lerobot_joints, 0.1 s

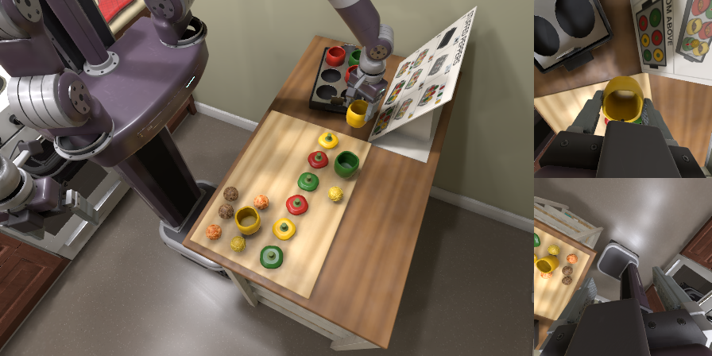R joints 61 -17 29 135 0 32 -13, 157 -361 316, 1 -1 -100, -74 -67 0, 94. L joints 14 59 13 65 1 42 51, 552 309 142, 0 -1 -100, 91 -41 1, 64. Torso joints 885. Base. Camera 628 -365 846, -27 42 -86, 89 45 -6
{"right_j1.pos": 61.0, "right_j2.pos": -17.1, "right_j3.pos": 28.7, "right_j4.pos": 135.5, "right_j5.pos": 0.3, "right_j6.pos": 32.4, "right_j7.pos": -13.2, "right_grip.pos": 100, "left_j1.pos": 14.1, "left_j2.pos": 59.2, "left_j3.pos": 13.4, "left_j4.pos": 65.3, "left_j5.pos": 0.9, "left_j6.pos": 42.0, "left_j7.pos": 50.9, "left_grip.pos": 68, "t1.pos": 884.7, "forward.pos": 0.0, "left.pos": 0.0, "turn_left.pos": 0.0}

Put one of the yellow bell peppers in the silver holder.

{"right_j1.pos": 60.9, "right_j2.pos": -17.1, "right_j3.pos": 28.8, "right_j4.pos": 135.4, "right_j5.pos": 0.2, "right_j6.pos": 32.4, "right_j7.pos": -13.1, "right_grip.pos": 100, "left_j1.pos": 20.0, "left_j2.pos": 57.9, "left_j3.pos": 13.9, "left_j4.pos": 66.5, "left_j5.pos": 0.2, "left_j6.pos": 42.0, "left_j7.pos": 40.1, "left_grip.pos": 65, "t1.pos": 884.7, "forward.pos": 0.1, "left.pos": 0.0, "turn_left.pos": 0.0}
